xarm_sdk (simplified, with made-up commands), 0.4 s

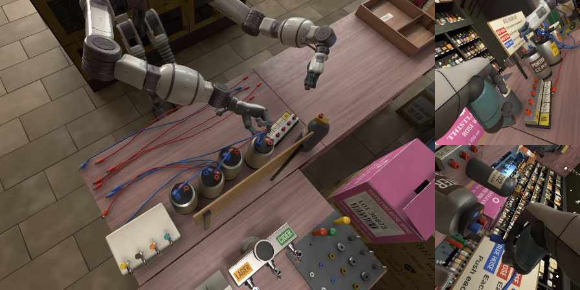R 998 34 294, 97 -19 -12, 19 98 -4, 0, tips 24 47 133, 28 65 136, 9 56 79. L 887 428 194, 31 -35 -88, -57 67 -47, 10, tips 24 -36 133, 26 -80 135, 8 -54 93. Base. Camera 1222 -413 1184, -31 27 -91, 58 81 4
right.set_servo_cartesian([997.8, 34.4, 294.1, -160.2, 82.5, -171.2])
right.set_gripper_position(0)
right.move_thumb(24.0, 47.3, 133.1)
right.move_index(27.7, 65.2, 135.9)
right.move_middle(8.9, 55.8, 78.8)
left.set_servo_cartesian([887.5, 427.8, 194.5, -152.1, 0.2, -139.5])
left.set_gripper_position(75)
left.move_thumb(24.5, -36.3, 133.2)
left.move_index(26.3, -80.0, 135.2)
left.move_middle(8.3, -54.4, 92.8)
base.move(0.0, 0.0, 0.0)

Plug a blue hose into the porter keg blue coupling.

right.set_servo_cartesian([998.3, 34.3, 292.4, -159.9, 82.5, -171.0])
right.set_gripper_position(2)
right.move_thumb(27.3, 66.2, 122.1)
right.move_index(32.2, 46.3, 123.0)
right.move_middle(8.9, 55.3, 79.1)
left.set_servo_cartesian([887.2, 428.1, 194.8, -152.1, 0.2, -139.5])
left.move_thumb(24.2, -36.6, 132.6)
left.move_index(26.4, -80.2, 135.3)
left.move_middle(8.3, -54.3, 93.1)
